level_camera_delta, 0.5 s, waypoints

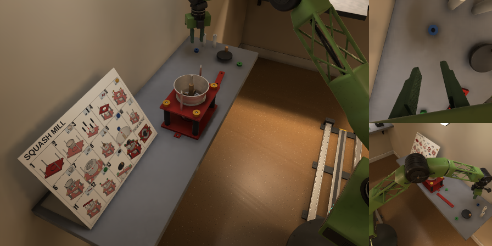R 67 761 1287, -1 100 2, 96 0 28, 36. Base. Camera 855, 1 72 70, 100 -1 0

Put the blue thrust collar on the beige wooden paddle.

R504556561498501499500 B500500500
